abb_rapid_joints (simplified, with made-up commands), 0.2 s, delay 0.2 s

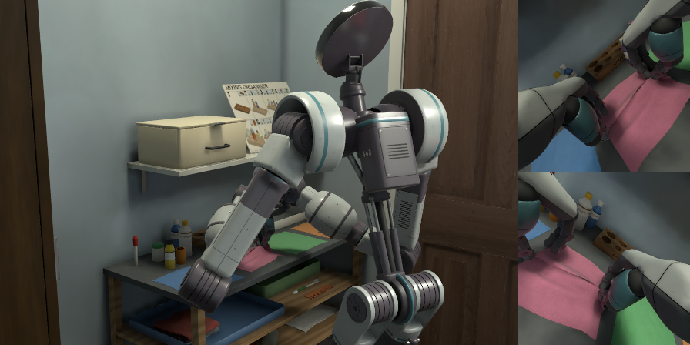R joints 30 12 -35 120 8 -86 15, 557 38 42, 0 -1 -100, 90 43 0, 0, tips 25 57 148, 29 75 153, 7 59 153. L joints 18 37 -25 135 7 -88 48, 497 195 43, 0 0 -100, -99 -13 0, 28, tips 21 -34 153, 30 -82 155, 6 -82 154. Torso joints 510. Base. Camera -1296 1068 718, 86 -47 -19, -48 -88 0
T_ROB_R: MoveAbsJ [29.9,12.0,-34.8,120.3,7.9,-86.3,14.7], v10, fine, tool0;
T_ROB_R: g_MoveTo 0.0;
T_ROB_R: Set_thumb [25.2,56.9,148.4];
T_ROB_R: Set_index [29.1,74.6,152.9];
T_ROB_R: Set_middle [7.4,58.6,153.5];
T_ROB_L: MoveAbsJ [17.6,37.0,-24.9,135.0,6.8,-88.0,47.9], v10, fine, tool0;
T_ROB_L: g_MoveTo 27.7;
T_ROB_L: Set_thumb [21.3,-34.2,153.3];
T_ROB_L: Set_index [29.6,-82.3,154.5];
T_ROB_L: Set_middle [5.8,-82.4,154.2];
Set_torso [510.4];
Set_base [0.0,0.0,0.0];

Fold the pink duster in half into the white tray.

T_ROB_R: Set_thumb [25.5,74.6,140.0];
T_ROB_R: Set_index [28.9,60.4,147.6];
T_ROB_R: Set_middle [7.2,49.7,148.4];
T_ROB_L: g_MoveTo 53.7;
T_ROB_L: Set_thumb [21.2,-20.7,153.2];
T_ROB_L: Set_index [29.6,-94.8,154.6];
T_ROB_L: Set_middle [5.8,-95.0,154.3];
